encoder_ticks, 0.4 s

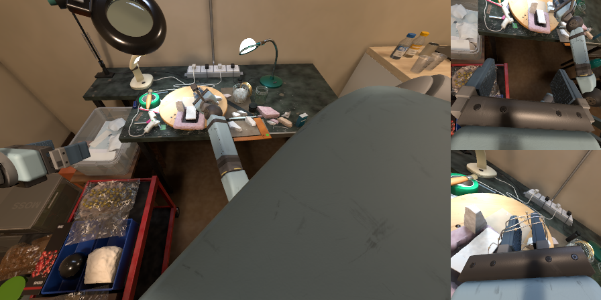R joints 18 -8 30 92 14 -18 115, 692 -500 926, 92 -38 -5, -28 -76 58, 20. L joints 45 27 -49 115 -125 60 12, 567 16 1088, 40 -75 -53, -83 -54 13, 94. Torso joints 344. Camera 118 -56 1407, 42 -45 -79, -74 -68 0
2248,1954,2395,3091,2209,1845,3356,20,2562,2353,1495,3354,623,2735,2184,94,344

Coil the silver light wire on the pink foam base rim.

2249,1953,2395,3090,2211,1847,3357,20,2562,2353,1495,3354,623,2735,2184,94,344
